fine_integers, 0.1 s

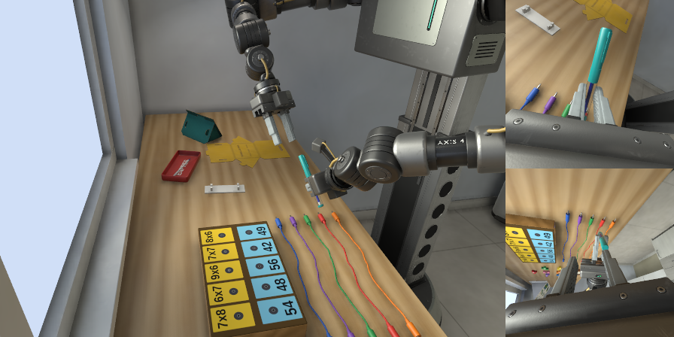R 474 -5 951, -7 60 -79, -98 -20 -6, 40. L 431 87 848, -9 -76 -64, -99 1 14, 13. Base. Camera 935 707 1323, -41 -78 -48, -89 45 3
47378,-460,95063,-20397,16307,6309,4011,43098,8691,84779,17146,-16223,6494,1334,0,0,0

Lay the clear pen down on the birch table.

50131,-3043,96146,-20405,16306,6323,4012,42085,7040,83987,18441,-16733,5365,35,1,0,-1
